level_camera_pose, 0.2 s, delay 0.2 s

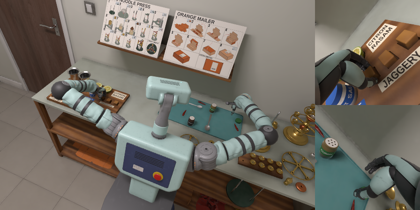R 598 948 955, 0 100 0, 36 0 93, 53, tips 12 7 104, 18 72 106, 3 72 105. L -298 1021 1067, 0 100 0, -37 0 -93, 23, tips 13 -22 104, 18 -58 105, 3 -58 105. Base. Camera 1056, 7 70 71, 100 -9 0
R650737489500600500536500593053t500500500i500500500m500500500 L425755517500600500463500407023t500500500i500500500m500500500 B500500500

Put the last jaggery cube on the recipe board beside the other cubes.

L425755517500600500463500407028t500503500i500497500m500497500
